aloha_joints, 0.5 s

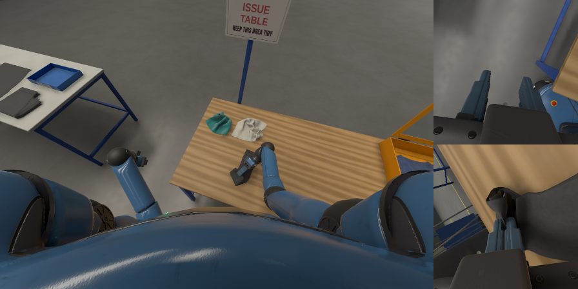R joints 10 13 61 36 -110 -43, 386 -142 42, -44 64 -63, 36 -52 -78, 5. L joints 32 -7 124 2 -96 -42, 400 403 192, 32 15 -93, -15 -97 -21, 42. Torso joints 789. Base. Head 0 60. Camera 97 0 898, 50 0 -87, 0 -100 0
[0.554, -0.124, 2.170, 0.040, -1.680, -0.729, 0.45, 0.170, 0.219, 1.069, 0.633, -1.923, -0.747, 0.05, 0.789, 0.000, 0.000, 0.000, 0.001, 1.048]

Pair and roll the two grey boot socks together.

[0.553, -0.124, 2.170, 0.039, -1.680, -0.728, 0.45, 0.187, 0.247, 1.041, 0.589, -1.921, -0.788, 0.00, 0.789, 0.000, 0.000, 0.000, 0.003, 1.046]
